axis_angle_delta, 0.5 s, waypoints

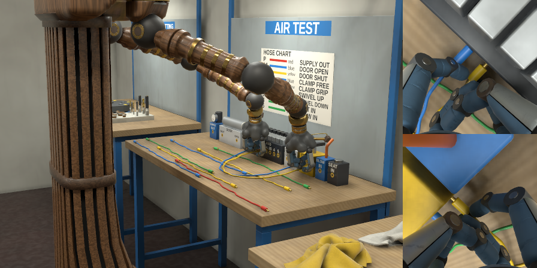R 725 -344 31, 23 12 -97, -97 2 -22, 0, tips 0 34 115, 13 0 163, 0 -7 139, -13 0 163. L 723 10 31, 24 30 -92, 97 -7 23, 0, tips 0 -35 115, 15 0 167, 0 6 140, -21 -1 172. Base. Camera -643 -2087 628, 45 87 -20, 89 -46 0

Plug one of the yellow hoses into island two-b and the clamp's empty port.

right position: -0.2 0.0 0.4; rotation: 0.11 -0.98 -0.15 3.4; thumb: 0.0 0.0 0.6; index: -0.8 -0.1 0.3; middle: 0.0 -0.8 -1.1; ring: 0.9 -0.2 0.3
left position: -0.3 -0.2 0.3; rotation: 0.03 -0.98 -0.17 3.1; thumb: 0.0 0.1 0.5; index: 0.5 -0.3 0.7; middle: 0.0 0.8 -1.1; ring: -0.3 0.0 0.3
base: 0.0 0.0 0.0
